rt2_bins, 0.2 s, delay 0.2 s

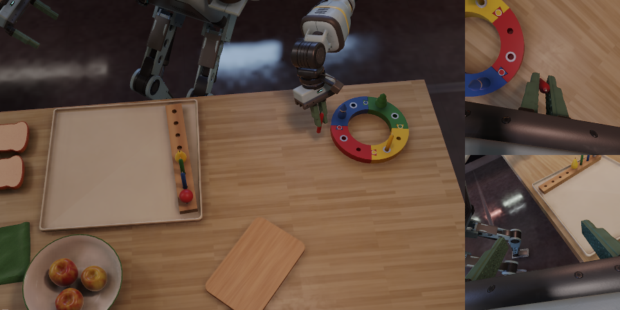R 440 -169 243, -11 82 -56, 99 15 2, 110. L 328 648 123, 23 35 -91, 84 -55 0, 11. Base. Camera 1291 867 1464, -48 -25 -84, -43 90 -2

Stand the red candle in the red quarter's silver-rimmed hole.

0 128 128 128 128 128 128 0 119 146 117 127 128 136 241 128 128 128
